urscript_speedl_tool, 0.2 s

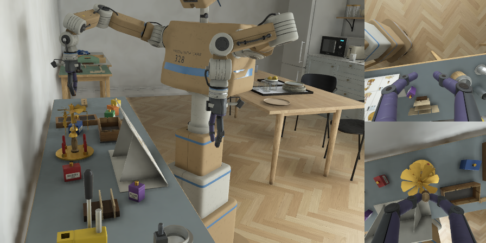R -488 349 1472, 0 100 2, -6 -2 100, 11, tips 0 -13 145, 0 14 146. L 121 390 1014, 0 100 0, 20 0 -98, 32, tips 0 25 146, 0 -24 147. Base. Camera 653, 1 31 95, 100 -3 0

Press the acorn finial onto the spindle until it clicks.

speedl(in_tool([0.031, -0.053, -0.013, 0.02, -0.02, 0.02]), a=5) # right
rq_move(255) # right
set_thumb([0.000, 0.000, 0.000]) # right
set_index([0.000, 0.000, 0.000]) # right
speedl(in_tool([0.000, 0.000, 0.000, 0.00, 0.00, 0.00]), a=5) # left
rq_move(190) # left
set_thumb([0.000, 0.000, 0.000]) # left
set_index([0.000, 0.000, 0.000]) # left
set_base([0.000, 0.000, 0.00])
